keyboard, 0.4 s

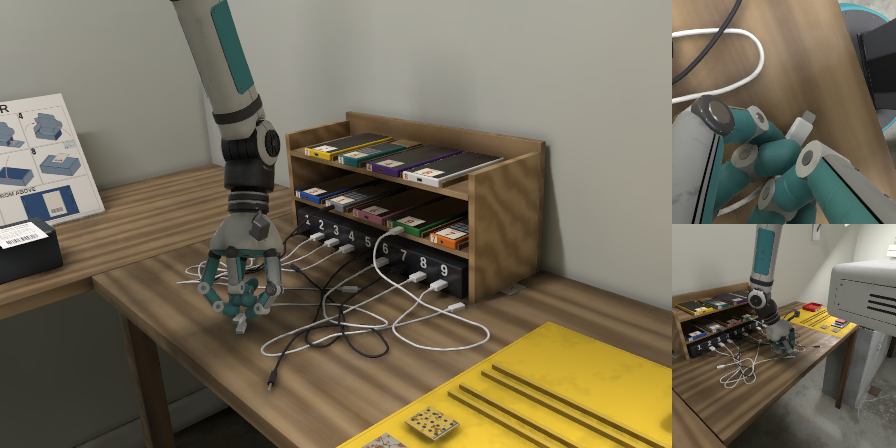R -162 438 837, -8 89 -45, -82 20 54, 11, tips 0 -12 132, -21 7 91, 9 12 130, 14 1 115, 10 -10 116. Base. Camera 459, -2 34 94, 100 7 0

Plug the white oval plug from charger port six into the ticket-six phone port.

> d1 f1 w50 q9 x11
